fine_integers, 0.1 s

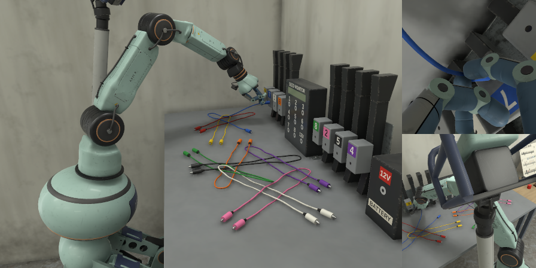R 602 253 95, 59 1 -80, 80 5 59, 14, tips 0 28 103, 8 -2 136, -8 -3 135. Base. Camera 197 -1058 447, 9 94 -33, 99 -12 -6
60152,25339,9531,18092,18988,6061,1385,0,2809,10269,778,-161,13606,-833,-264,13547,0,0,0

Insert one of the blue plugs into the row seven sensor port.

59983,25352,9644,18084,18977,6073,890,0,2267,10962,-96,-69,12859,85,-132,12879,-19,1,2
